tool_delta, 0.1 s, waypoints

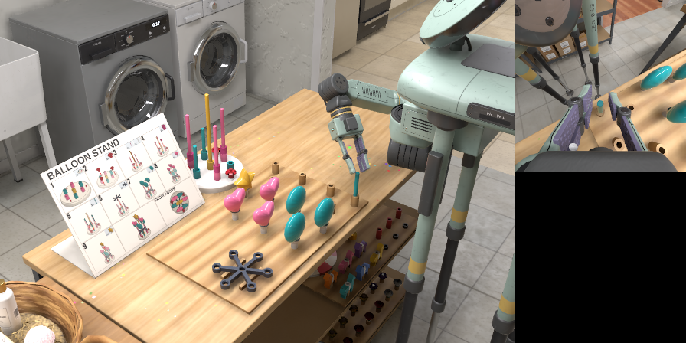R 285 922 1461, 26 71 -66, -93 0 -37, 28. Base. Camera 1068, 0 54 84, 100 1 0

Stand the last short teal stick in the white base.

R476501524501499500500 B500500500
